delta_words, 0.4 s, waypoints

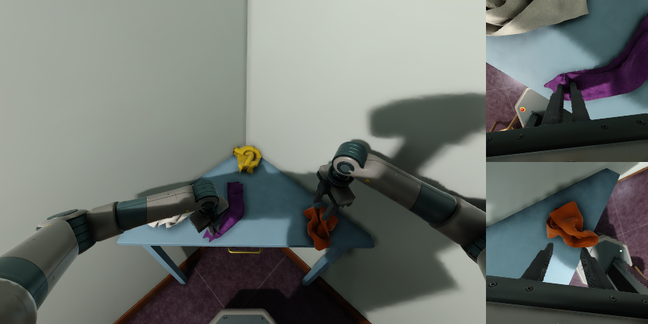R 274 655 358, 0 100 0, 21 0 -98, 58. L -112 782 332, 0 100 0, 74 0 67, 14. Base. Head 0 49. Camera 1598, 0 75 66, 100 0 0

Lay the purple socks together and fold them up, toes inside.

R right 0 tipaway 0 L right 5 down 2 away 5 tipaway 0 close 12 B500501500 E499500
